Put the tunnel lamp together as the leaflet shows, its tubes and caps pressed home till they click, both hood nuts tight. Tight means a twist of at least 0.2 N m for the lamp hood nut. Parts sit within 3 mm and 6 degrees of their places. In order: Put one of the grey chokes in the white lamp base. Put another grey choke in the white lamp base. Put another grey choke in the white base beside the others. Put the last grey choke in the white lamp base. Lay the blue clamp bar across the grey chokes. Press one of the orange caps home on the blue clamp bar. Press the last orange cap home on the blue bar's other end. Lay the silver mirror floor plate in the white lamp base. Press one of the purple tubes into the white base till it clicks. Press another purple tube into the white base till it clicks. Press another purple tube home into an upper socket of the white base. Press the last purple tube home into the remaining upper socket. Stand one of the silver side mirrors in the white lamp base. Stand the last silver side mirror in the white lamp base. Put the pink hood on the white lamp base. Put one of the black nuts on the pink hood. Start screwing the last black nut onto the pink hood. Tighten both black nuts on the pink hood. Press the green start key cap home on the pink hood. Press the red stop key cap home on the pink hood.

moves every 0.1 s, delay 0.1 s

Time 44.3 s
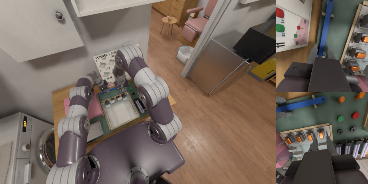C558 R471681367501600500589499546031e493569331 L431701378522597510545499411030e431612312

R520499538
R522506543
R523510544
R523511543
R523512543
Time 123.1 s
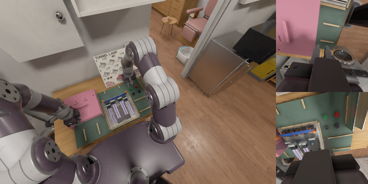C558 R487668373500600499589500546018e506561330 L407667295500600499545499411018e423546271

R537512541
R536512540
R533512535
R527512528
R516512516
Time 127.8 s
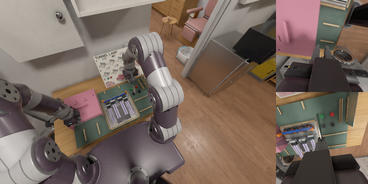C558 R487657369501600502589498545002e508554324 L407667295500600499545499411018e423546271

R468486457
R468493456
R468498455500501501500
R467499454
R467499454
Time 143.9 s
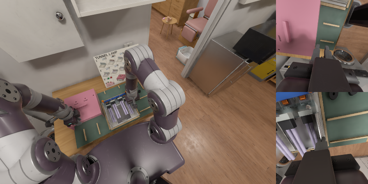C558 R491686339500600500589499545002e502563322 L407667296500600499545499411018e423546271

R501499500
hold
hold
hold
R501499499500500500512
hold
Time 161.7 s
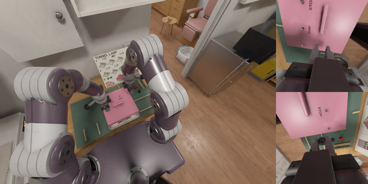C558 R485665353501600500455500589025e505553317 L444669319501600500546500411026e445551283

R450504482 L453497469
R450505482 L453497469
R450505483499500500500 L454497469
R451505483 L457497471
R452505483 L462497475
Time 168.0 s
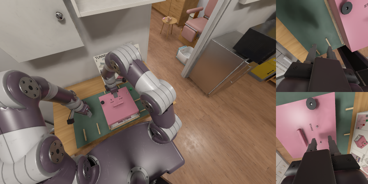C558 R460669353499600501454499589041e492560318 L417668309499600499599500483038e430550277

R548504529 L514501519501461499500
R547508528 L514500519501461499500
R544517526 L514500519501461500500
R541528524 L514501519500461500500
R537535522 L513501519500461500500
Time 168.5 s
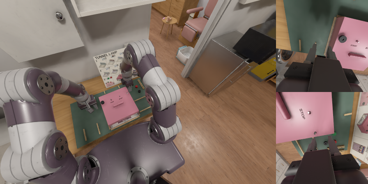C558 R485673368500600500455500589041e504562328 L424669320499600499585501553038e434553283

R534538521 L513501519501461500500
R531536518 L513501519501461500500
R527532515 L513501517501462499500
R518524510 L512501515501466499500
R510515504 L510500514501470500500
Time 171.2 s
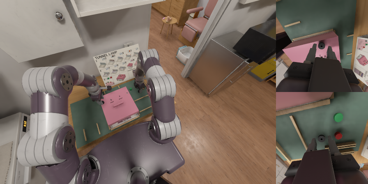C558 R504699380500600501454500589041e512582344 L433671335499600499496501600038e439559291

R500505498
R500501498
hold
hold
R499498499500500500460
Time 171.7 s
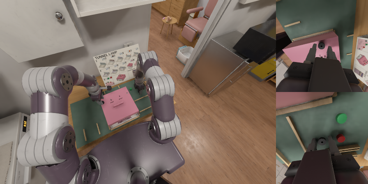C558 R504702379501600500454500589041e512585345 L433671335499600499496501600038e439559291

hold
R500499499
hold
hold
hold
R498489498 L500504498500500499500
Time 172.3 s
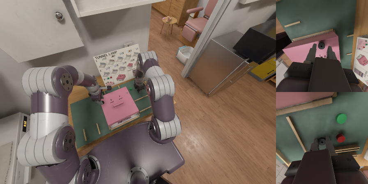C558 R504702379501600500454500589026e512585345 L433671335499600499496501600038e439559291

R495478496 L500509498
R488469489 L500511497
R480463482 L500510497
R475460478 L500509498
R473460477 L500508498500500499500
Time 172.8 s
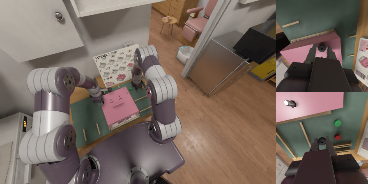C558 R498688374501600501454499589026e509575339 L434676334500600499496501600038e439561293

R472462476
R471464476
R471472476
R473483476
R481494482
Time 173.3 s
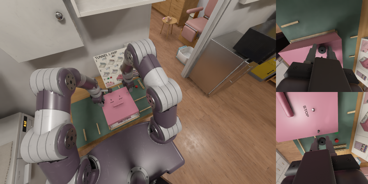C558 R484671362502600501455500589026e504560325 L434677335500600499496501600038e439563295

R489501490
R496503496
hold
hold
R500499498501499500500
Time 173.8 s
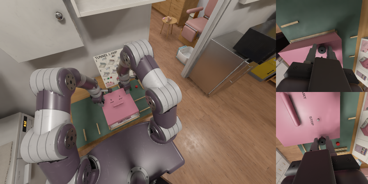C558 R479671359501600500455500589026e501559322 L434677334500600499496501600038e439563294

hold
R500499498500500500500
hold
hold
hold
hold
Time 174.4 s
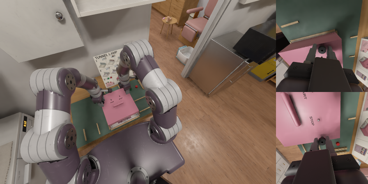C558 R479671359501600501454500589026e501559322 L434677335500600499496501600038e439563294

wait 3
R501502500
R502504501
R501503501
R500502500501499500500
R500503499
R500504498
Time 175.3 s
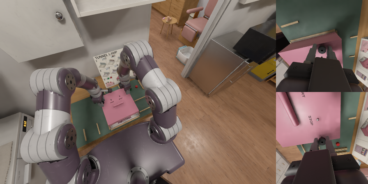C558 R480673359501600501454500589026e501560323 L434677334500600499496501600038e439563294

R500502499
hold
hold
R501502499
R502501499
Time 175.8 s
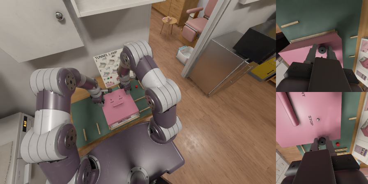C558 R480673359501600501453499588026e500560324 L434677335500600499496501600038e439563295

hold
R501501498
hold
R500501497
R499501497
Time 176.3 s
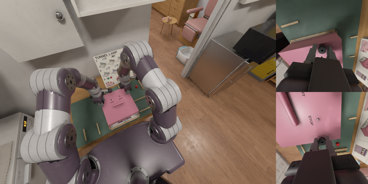C558 R480673359501600502453499588026e501560323 L434677335500600499496501600038e439563295

R498501498
R499500500
R500499501
R501499501
R501499502
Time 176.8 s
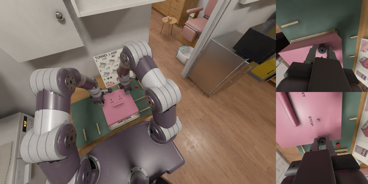C558 R480674359501600501453500588026e500561324 L434677335500600499496501600038e439563295

R502499501
hold
R501499500
R501500500
hold
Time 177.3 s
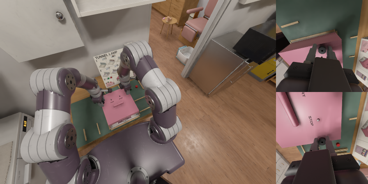C558 R480674359501600501453500589026e501561324 L434677335501600499496501600038e439563295

hold
L500500499
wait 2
R501501500
R501503500
R501504500
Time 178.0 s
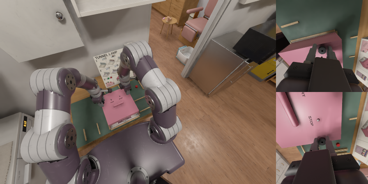C558 R480674359501600501453499588026e500561324 L434677335501600499496501600038e439563295

R501503500
hold
R501499500
hold
hold
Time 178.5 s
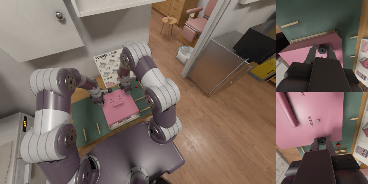C558 R480675359501600501453500588026e500562325 L434677335500600499496501600038e439563295

hold
hold
hold
R500499500501508500506 L501499499500508500485
R500499500501518500500 L501499499500518500500
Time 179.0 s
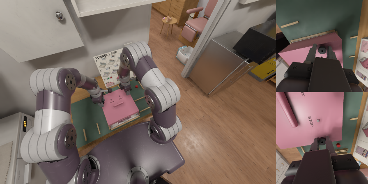C558 R480675359501600501453500588026e500562325 L434677335501600499496501600038e439563295

R500499501501532500500 L500499499500532500500
R501499501501545500500 L500499498500545500500
R501499501502552500500 L500499498500551500500
R501499501502553500500 L500499498500552501495
R501499501501552500500 L500499498500552501500
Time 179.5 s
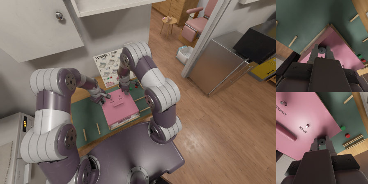C558 R480675359502600501515499599027e500562324 L434677335500600499556501583026e439563295

R501499501501553500500 L500499497500553500500
R501499501502553500500 L500499497499553500500
R501499501502552500500 L499499497499553501500
R501499501502552500500 L499499497500552501500
R501499501502553500500 L499499497500552501500
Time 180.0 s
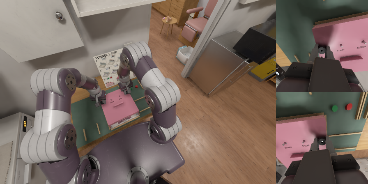C558 R480676359501600500590499544027e500562324 L434677335500600499600500501026e439563294

R501499501502552500500 L499499497499552501500
R501499501501552500500 L499499497499553501500
R501499501501552500500 L498499497500553501500
R501499501501553500500 L498499498500553501500
R501499501502553500500 L498499498500552501500
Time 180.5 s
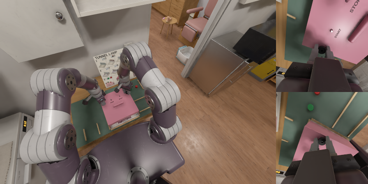C558 R480676359501600500587499451027e500562324 L434677335500600500558500418026e439563294

R501499501502553500500 L498499498500552501500
R501499501501553500500 L498499498501553501500
R501499500501553500500 L498499498501553501500
R501499500501552500500 L498499499500552501500
R501499501501552500500 L498499499500552501500
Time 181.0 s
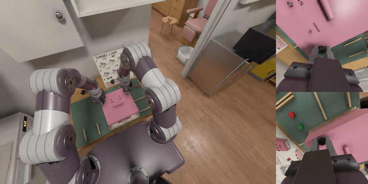C558 R480676359501600500509500400027e500562324 L434678335501600500466500406026e439563294

R501499501501553499500 L498499499501553501500
R501499501501549499500 L499499499501549501500
R501499501501531500500 L499499499500531501500
hold
L499499499500502500500
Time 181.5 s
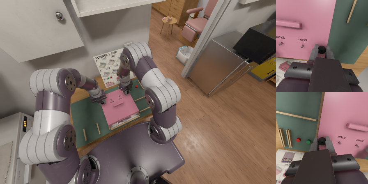C558 R480676359501600500433500426027e500562325 L434678335501600500407501462026e439563294

hold
hold
L500499499
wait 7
R501499501501499499510 L500499499500499500510
R501499501501493499507 L500499499500492500507
R501500500501483500500 L499499499500483500500
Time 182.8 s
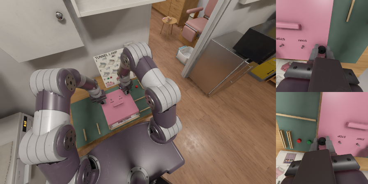C558 R480676359501600500432501427035e500562325 L434678335501600500407501464036e439563294

R500500499500467500500 L499499499500467500500
R500499498500453500500 L500499499500453500500
R500499498500447500500 L500499499500447500500
R500499499500446500500 L500499499500446500500
R500499499500445499500 L500499499500445500500
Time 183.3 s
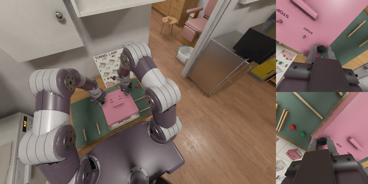C558 R480676359501600501490501400034e500562324 L434678335500600500448500414033e439563294

R500499499499445499500 L500499499500445500500
R500499499499445500500 L500499499500445500500
R501500499499446500500 L500500499500445500500
R501500499500446500500 L501500498500445500500
R500499499500445500500 L501499498500445500500
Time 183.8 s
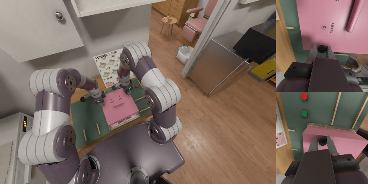C558 R480676359501600501579499439034e500562324 L433678335499600500546501411033e439563294

R500499499499445499500 L500499499500446499500
R500499499499445499500 L500499499500445499500
R500499499499445500500 L500499499500445500500
R500499499500445500500 L500499499500446500500
R501499498500445500500 L501499499500446500500
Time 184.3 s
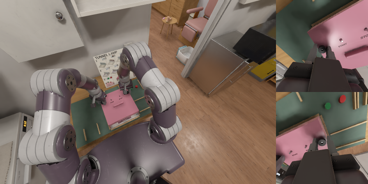C558 R480676359501600501593498536034e500562325 L434677334499600499600501492033e439563294

R500499498500445499500 L500500498500445499500
R500499499500446499500 L500500498500445499500
R500499499499445499500 L500499499500445500500
R500499499499445500500 L500499499500445500500
R500499499500446500500 L501499499500445500500
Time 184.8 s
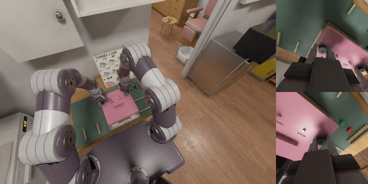C558 R480676359502600501519498598034e500562324 L434678334500600498559501581033e439564294

R500499499500446500500 L501499499500445500500
R500499499500445500500 L500499499500445500500
R500499499500445500500 L500499499500445500500
R500499499500445499500 L500499499501446500500
R500499499500445499500 L500499499501446500500
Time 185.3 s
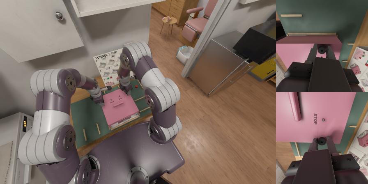C558 R480676359501600501434500575034e500562325 L434678334500600498472502596033e439564294

R500499499499445500500 L500499499500445500500
R501499499499445500500 L500499499500445500500
R501499499500450500490 L500499499500450500490
R500499499500475500500 L500499499500475500500
R501499499500506500500 L500499500501506500500
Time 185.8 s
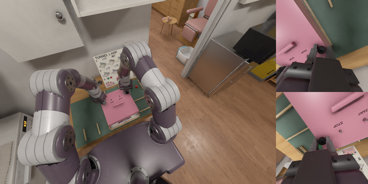C558 R480676359501600501403501476027e500562325 L434678334501600499402501520026e439563294

R501499499500531500500 L499499500501531500500
R501499499501547500495 L499499500501547500496
R500499499501554500500 L500499500500554501500
R500499499501555500500 L500499499500556501500
R500499499500555500500 L500499499500555500500
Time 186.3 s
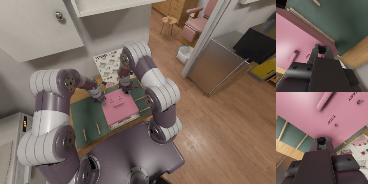C558 R480676359501600501405501531026e500562325 L434678334501600499427501568026e439564294

R499499499501555501500 L501499499500555499500
R499499499501555501500 L501499499500555500500
R499499500501555501500 L501499498500555500500
R499499500501555501500 L501499498500555500500
R499499500501554501500 L501499497500555500500
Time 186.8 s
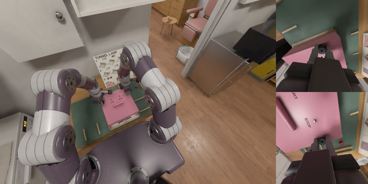C558 R480676359502600501476500597026e500562324 L433678335500600499520501598026e439564294

R499499501502555500500 L501499497500555500500
R499499501502555500500 L500499497499555500500
R499499501502555501500 L500499496499555500500
R499499502502555501500 L500499496499555500500
R499499502502555500500 L499499497499555501500
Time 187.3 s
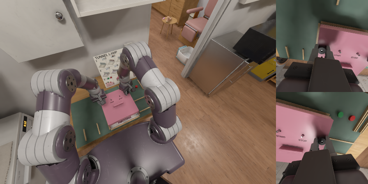C558 R480676359502600500569499572026e500562324 L434678335500600500594501535026e439564294

R499499502502555500500 L499499498499555501500
R500499502502556500500 L499499498499555501500
R500499502502555500500 L499499498500555501500
R500499502502555500500 L499499498500555501500
R501499502502555500500 L499499498500555501500
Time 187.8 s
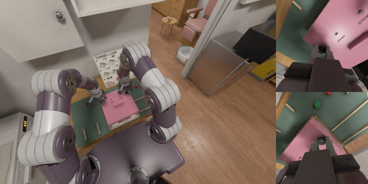C558 R480676359502600500598498478026e499562325 L434678335499600500579500439025e439564294

R501499502501555501500 L499499498500555501500
R501499502501555501500 L499499498500555501500
R501499501502555500500 L499499498500555501500
R502499501502555499500 L499499498500555501500
R502499501502554500500 L499499498500555501500
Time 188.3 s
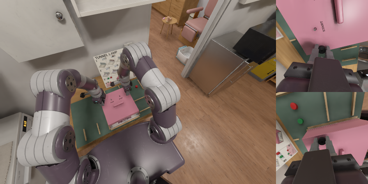C558 R480676359501600500533500406026e500562325 L434678335500600500489501401025e439564294

R502499501501555500500 L499499498500555501500
R502499500501555500500 L499498498500555501500
R502499500501551499500 L499498498500551501500
R502499500501532499500 L499498498500532501500
R501499500501512499500
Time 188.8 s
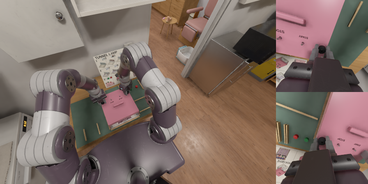C558 R480676359501600500439500421026e500562324 L434678335501600500411501455025e439564293

L499498498500502500500
hold
hold
R500499499500500500500 L500499499500500500500
hold
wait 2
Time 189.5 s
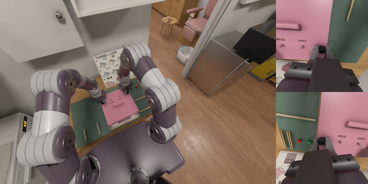C558 R479676359501600500431501428026e500562324 L434678335501600500406501465025e439564293

R501499499501492500510 L499499498500491500508
R501499499501482500507 L499499498500481500500
R501499499500466499500 L499498498500466500500
R500499499500453499500 L499498498500453500500
R500499499499446499500 L499499498500446500500
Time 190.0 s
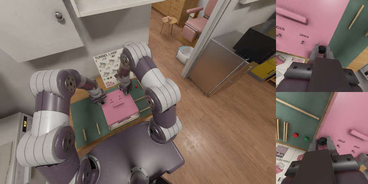C558 R480676359501600501461501408033e500562324 L434678334500600500425500434025e438564293

R500498498499445500500 L499499498500444500500
R500499499499445500500 L500499499500445500500
R500499499500445500500 L501499499500445500500
R500499499500445500500 L501499499500445500500
R500499499499445500500 L500499499500445500500
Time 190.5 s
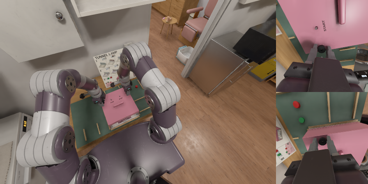C558 R480676359501600501558500418033e500562324 L434678334499600500517500401033e439564293

R501499499499445499500 L500499499500445500500
R501499499500445499500 L500500499500444500500
R500499499500445500500 L500500499500445500500
R500500498499445500500 L500499498500445499500
R500500499499445499500 L500499498500445499500
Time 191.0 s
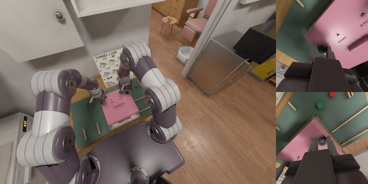C558 R480676359501600501600499506033e500562324 L433678335499600499593501463033e439564293

R500499499500445499500 L500499499500445500500
R500499499500445500500 L500499499500445500500
R500499499499445500500 L501499499500445500500
R500499499499445499500 L501499499500445500500
R500499499500445499500 L500499499500446500500
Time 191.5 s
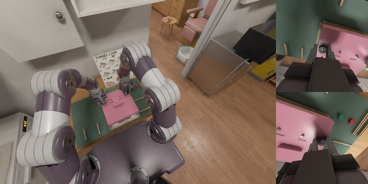C558 R480676359501600501547498588033e500562325 L434678334499600498580502560033e439564293

R500499499500445500500 L500499499500445499500
R500499499499445500500 L500499499501445499500
R500499499499446500500 L500499499500445500500
R501499499500445500500 L500499499500445500500
R501499499500445500500 L500500499500445500500
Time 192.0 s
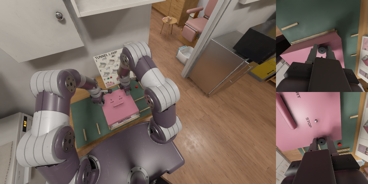C558 R480676359501600501450500587033e500562325 L434677335501600498491502600033e439564293

R500499499500445500500 L500500499500446500500
R500499499500445499500 L500499499500445500500
R500499499500445499500 L500499499500445500500
R500499499499445500500 L501499498500445500500
R500499499499450500490 L501499498500450500490
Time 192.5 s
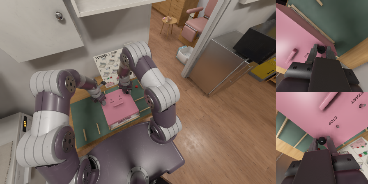C558 R480676359501600501400501503033e500562325 L434678335501600499411501545033e439564293

R500499499500475500500 L500499499500475500500
R501499498501505500500 L500499499500505500500
R501499498501531500500 L499499499501531500500
R501499498500547500497 L499499499501548500500
R500499498500554501497 L500499499500555501496
